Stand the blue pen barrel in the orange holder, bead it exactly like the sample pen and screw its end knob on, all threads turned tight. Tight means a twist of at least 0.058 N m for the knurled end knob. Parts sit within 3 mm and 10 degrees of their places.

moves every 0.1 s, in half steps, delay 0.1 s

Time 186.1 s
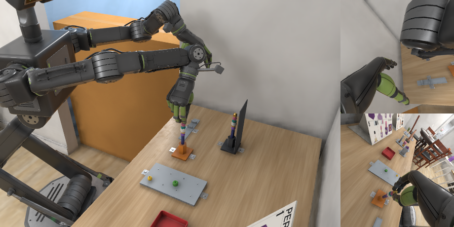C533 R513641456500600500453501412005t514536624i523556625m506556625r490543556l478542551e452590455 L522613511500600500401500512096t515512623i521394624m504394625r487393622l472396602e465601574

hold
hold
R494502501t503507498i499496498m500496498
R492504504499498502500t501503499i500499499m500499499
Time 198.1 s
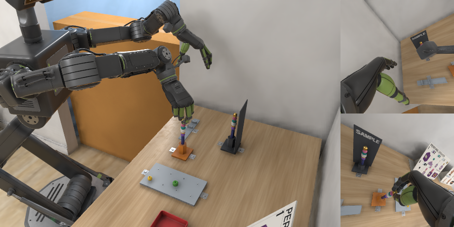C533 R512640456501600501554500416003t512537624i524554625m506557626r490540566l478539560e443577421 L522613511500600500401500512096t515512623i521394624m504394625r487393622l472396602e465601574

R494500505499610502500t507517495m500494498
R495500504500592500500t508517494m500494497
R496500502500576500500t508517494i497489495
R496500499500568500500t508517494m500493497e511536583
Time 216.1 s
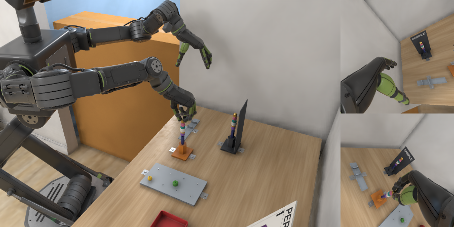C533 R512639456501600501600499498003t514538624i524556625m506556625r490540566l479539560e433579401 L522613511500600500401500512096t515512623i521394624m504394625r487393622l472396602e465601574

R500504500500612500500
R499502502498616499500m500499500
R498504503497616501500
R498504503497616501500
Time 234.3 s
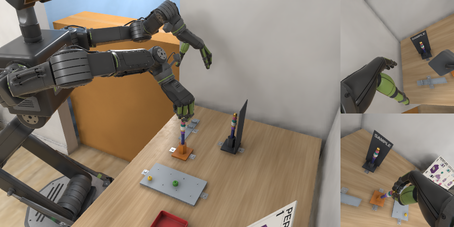C533 R512638456500600500587500450004t516537625i524557625m506556625r490540566l479539560e440573416 L522613511500600500401500512096t515512623i521394624m504394625r487393622l472396602e465601574

R498498499502396501500
R498498499502406501500
R498500499501416498500i497486495m500496499
R498502499501428498500
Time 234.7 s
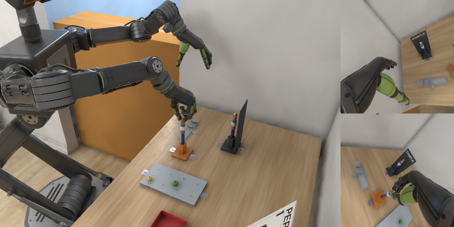C533 R512638456500600499598500522004t516537624i524557625m506556625r490540566l479539560e433580400 L522613511500600500401500512096t515512623i521394624m504394625r487393622l472396602e465601574

R498506499502454501500
R497508501502490501500i496485494
R497506501500534500500e502478511
R497502501500566500500t503518494
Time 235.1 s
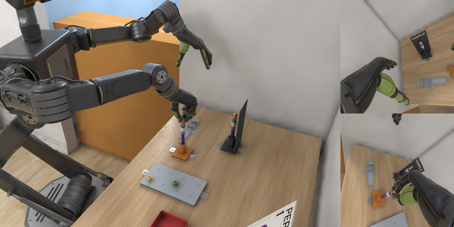C533 R512639456500600500590500543004t515537624i525556626m507556626r490540566l479539560e432585397 L522613511500600500401500512096t515512623i521394624m504394625r487393622l472396602e465601574

R498496503500584500500m499496498e519466540
R499496504500594500500t503518494
R501498503500602500500
R502498501498608499500t504518493i496486493
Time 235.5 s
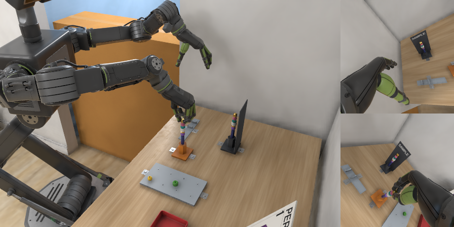C533 R512640456500600501598500481003t514538625i524555625m506557626r490540566l479539560e435578404 L522613511500600500401500512096t515512623i521394624m504394625r487393622l472396602e465601574

R499496502498614499500t505518493
R498496503498616499500
R498498503498616499500m500495497
R495500504500616500500t507518493
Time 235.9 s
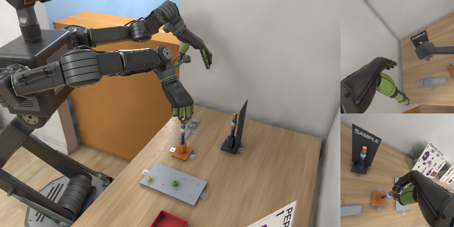C533 R512640456501600500552500415004t513537624i523555625m506557626r490540566l479539560e444576422 L522613511500600500401500512096t515512623i521394624m504394625r487393622l472396602e465601574

R495500504500608500500i497487494m501494497
R495498504500590500500t507519493m501494498
R496498502500578500500t507519493e519554578
R494500498500566500500t507519493i498486494e512542581
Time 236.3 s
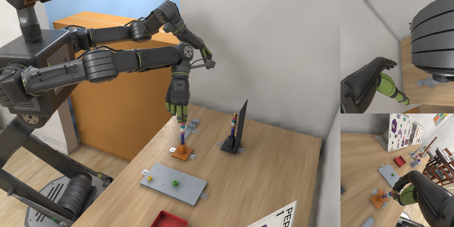C533 R512640457501600499481500402005t514537624i522557625m507557625r490540566l479539560e451583442 L522613511500600500401500512096t515512623i521394624m504394625r487393622l472396602e465601574

R494496498499544502500e500520570
R497484501499522497500i498485495
hold
R497496498500502500500t505520493i498484494m499494498
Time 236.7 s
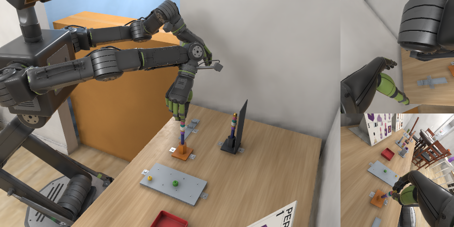C533 R512639457501600499453499412005t516537625i523557626m507556625r490540566l479539560e452588455 L522613512500600500401500512096t515512623i521394624m504394625r487393622l472396602e465601574

hold
hold
Rt503520492i496484493m500496498
Rt502520492
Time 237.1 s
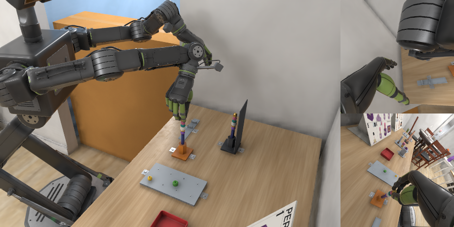C533 R512639457500600499453499412003t517537625i525557626m506554625r490540566l479539560e452589456 L522613511500600500401500512096t515512623i521394624m504394625r487393622l472396602e465601575

Rt502516493i496488493m500501498
Rt502513493i497490493m500504498
Rt502511494i497491494m500505499
Rt502509495
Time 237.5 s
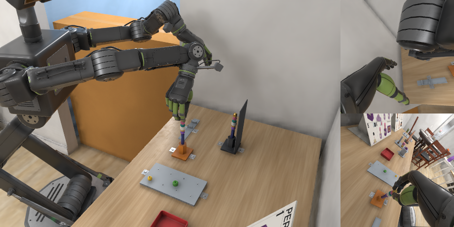C533 R512639457500600499453499412004t516538623i524558624m506557624r490540566l479539560e452589456 L522613511500600500401500512096t515512623i521394624m504394625r487393622l472396602e465601575

Rt502508497i498491496m501503501
R495488497t502507497m500502500e498492511
R494476498t502506498i499493497m500502500e494484515
R496478499t502505499m500501501
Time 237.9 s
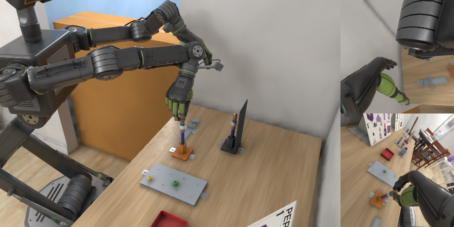C533 R512637457500600499453499412007t515538622i523557623m506561624r490540566l479539560e451588456 L522613511500600500401500512096t515512623i521394624m504394625r487393622l472396602e465601574

Rt501502500i499499499m500502501
Ri500502501m500499500l500500499
Rt500504499m500496498r500500497l500500497
Rt499502500i501503502l501500497
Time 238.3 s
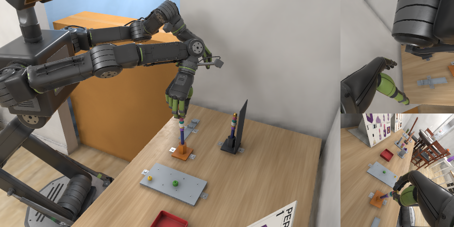C533 R512636457500600499453499412007t516538623i522557623m506563625r490540566l479539559e451586458 L522613511500600500401500512096t515512623i521394624m504394625r487393622l472396602e465601574

Rt499499501i501502501m500498500r500500497
Rr500500497l501501498
Rt499500500
Rt499502499i500499500r500501498l500501499
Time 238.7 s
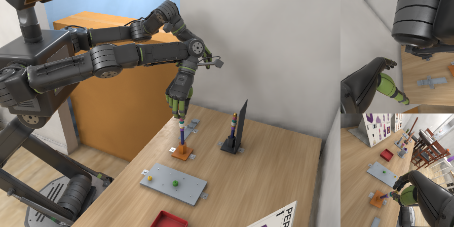C533 R512636457500600499453499412009t516537624i523560625m506562625r490540562l479539556e451586458 L522613511500600500401500512096t515512623i521394624m504394625r487393622l472396602e465601574

R497498498500498500500m500498499
R497504498500476500500e500480468
R498508499500452500500l500500499e496470434
R501506498502438501500t499502500e491470428
R501506498502426501500t499504499m500498499r499501499
